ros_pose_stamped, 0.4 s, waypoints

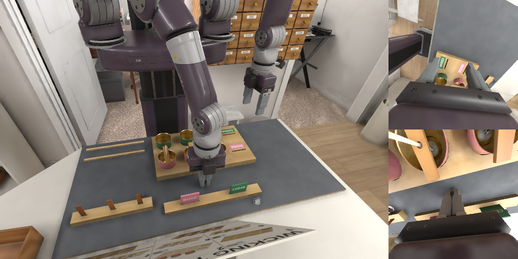R 444 49 30, 0 0 -100, 6 100 0, 6. L 270 270 154, -1 -1 -100, 99 15 -1, 64. Base. Camera 796 -77 513, -76 20 -62, 24 97 1
right_pose: {position: {x: 0.4443, y: 0.0487, z: 0.0297}, orientation: {x: 0.030, y: 1.000, z: 0.002, w: 0.002}}
right_gripper: {position: 0.0059}
left_pose: {position: {x: 0.2697, y: 0.2697, z: 0.1542}, orientation: {x: 0.650, y: 0.760, z: -0.004, w: 0.000}}
left_gripper: {position: 0.0645}
base: {forward: 0.0000, left: 0.0000, turn_left: 0.000}

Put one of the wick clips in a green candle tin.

right_pose: {position: {x: 0.3914, y: 0.0458, z: 0.1353}, orientation: {x: -0.203, y: 0.979, z: 0.001, w: 0.003}}
right_gripper: {position: 0.0048}
base: {forward: 0.0001, left: 0.0001, turn_left: 0.000}
